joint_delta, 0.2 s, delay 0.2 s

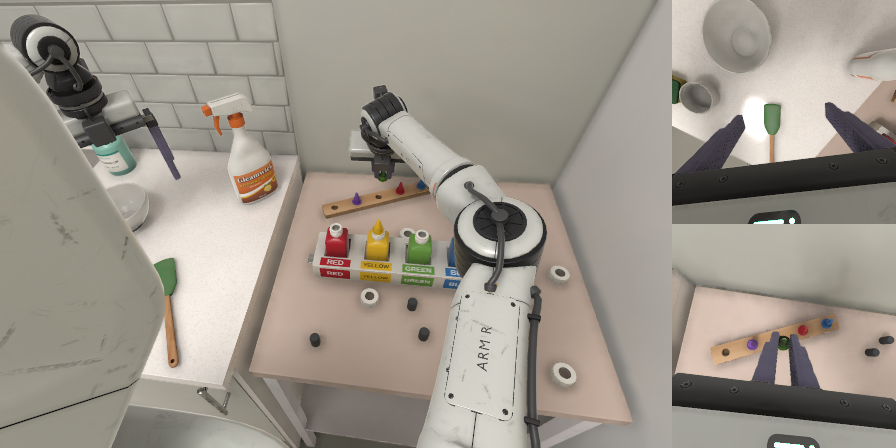R joints 96 18 -103 48 -94 62 -145, 743 -194 976, 47 -2 -88, -3 -100 0, 17. L joints 110 38 -92 73 -78 104 -104, 537 262 1098, 0 0 -100, 64 -77 0, 128. Torso joints 369. Base. Camera 98 -192 1538, 64 12 -76, 12 -99 -6

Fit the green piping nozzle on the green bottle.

R585671474791476538614494 L499500500501499499501500 T501 B500500500
